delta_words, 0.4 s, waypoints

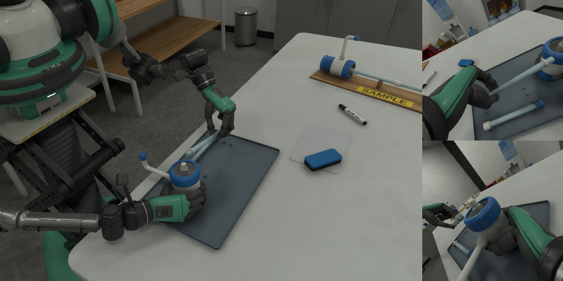R -83 616 583, 34 29 90, 94 -5 -34, 41, tips 16 19 122, 21 77 124, 5 73 125, -12 79 122, -27 83 109. L -8 568 736, -13 96 -24, -87 1 50, 7, tips 15 -34 124, 24 -56 125, 8 -56 125, -10 -42 56, -22 -42 51. Base. Camera 667, -3 63 78, 100 4 0

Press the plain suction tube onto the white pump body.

R down 3 tipaway 0 close 15t504545483i500475495m500490497r500493499l500497500 L left 34 up 62 near 77 tipnear 32 ccw 1 tipleft 17 close 7t503471488i496515494m498514493r500500500l501501501 B500500500
